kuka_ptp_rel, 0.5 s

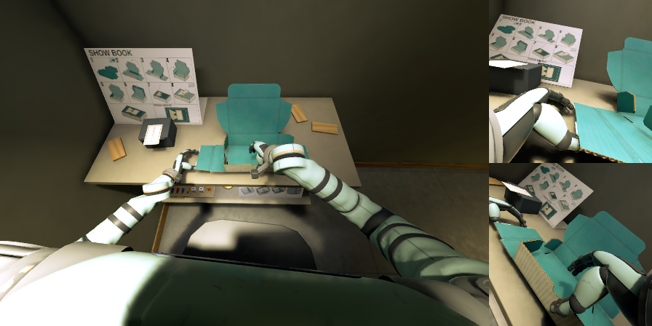R joints 31 24 -47 120 41 -93 76, 400 3 94, 2 19 -98, 93 36 9, 59, tips 12 4 104, 18 75 105, 4 75 105. L joints -8 40 -23 106 -20 -15 125, 425 236 16, 49 -70 -52, -85 -51 -12, 50, tips 13 -8 104, 18 -71 105, 3 -71 105. Torso joints 274. Base. Head 6 56. Camera 109 8 603, 47 5 -88, 10 -100 -1

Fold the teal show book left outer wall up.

R: PTP_REL {A1 9.55, A2 0.36, A3 -3.08, A4 -11.88, A5 8.39, A6 4.68, A7 -16.29}
R: GRIP(59.7)
L: PTP_REL {A1 -0.06, A2 -0.01, A3 0.03, A4 0.07, A5 -0.03, A6 -0.01, A7 -0.01}
L: GRIP(50.0)
